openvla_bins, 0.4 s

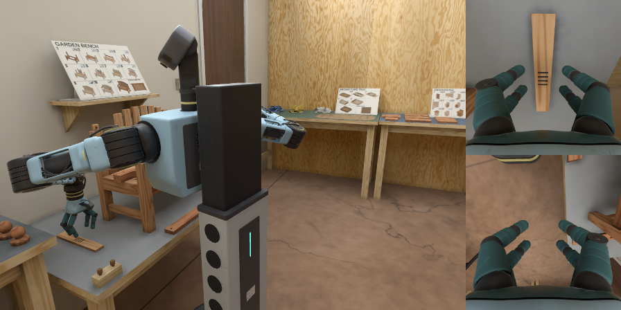R 37 -38 1427, 2 96 27, -79 -15 60, 44, tips 19 -30 131, 19 30 131, -19 30 131, -19 -30 131. L -596 291 1158, 3 96 27, -47 25 -85, 55, tips 18 35 130, 19 -36 131, -19 -36 131, -19 35 131. Base. Camera 648, -3 -96 -27

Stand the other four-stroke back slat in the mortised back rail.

128 128 128 128 128 128 101 128 128 128 128 128 128 128 128 128 128 128 128 129 160 137 128 128 128 126 128 128 128 128 128 128 128 128 128 128 128 128 128 128 128
